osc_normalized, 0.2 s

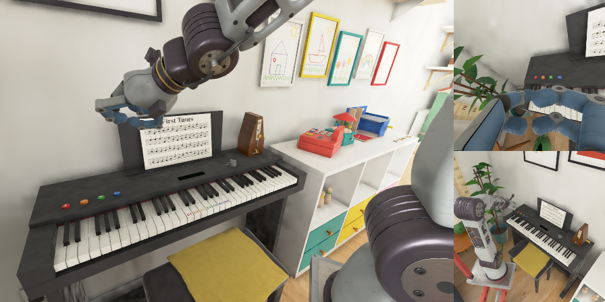R 852 -23 1066, 82 0 -58, -31 -85 -43, 0, tips 0 0 147, 18 12 109, -18 11 108, -18 -11 108. Base. Camera 496 288 1189, 31 -86 -40, -93 -37 6

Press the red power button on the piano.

[0.119, 0.146, -0.204, 0.041, 0.152, -0.117, 1.00, 0.000, 0.000, 0.000, 0.000, 0.000, 0.000, 0.000, 0.000, 0.000, 0.000, 0.000, 0.000, 0.000, 0.000, 0.000]
